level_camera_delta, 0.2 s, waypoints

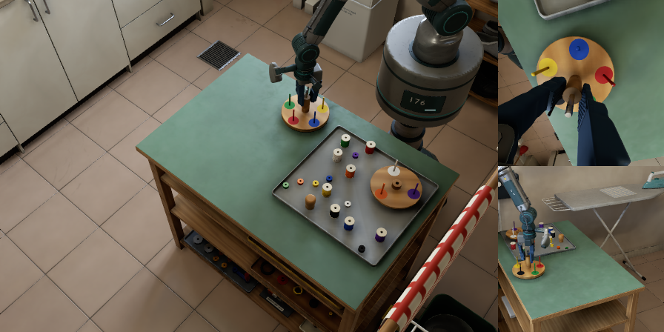R 136 1430 1297, 0 100 -1, -96 0 -29, 26. Base. Camera 2331, -3 81 58, 100 4 0

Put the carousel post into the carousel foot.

R501501506501558500491 B500500500
